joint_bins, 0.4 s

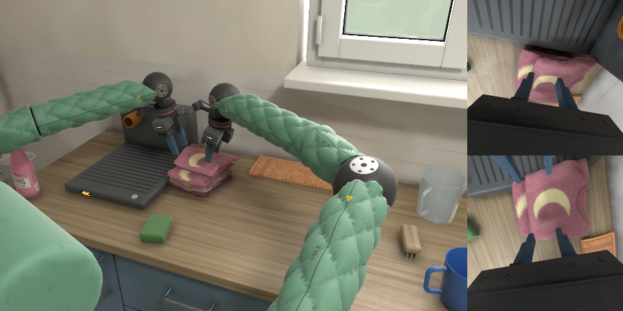R joints 105 11 -96 72 -75 71 -31, 911 176 133, 15 31 -94, 99 0 16, 42. L joints 105 46 -95 85 -79 83 128, 914 292 133, 16 -17 -97, 99 0 16, 43. Torso joints 512. Camera -114 -372 744, 80 37 -47, 41 -91 -2

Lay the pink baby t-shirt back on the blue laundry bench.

128 130 125 139 125 124 147 97 125 132 128 133 127 127 117 100 128
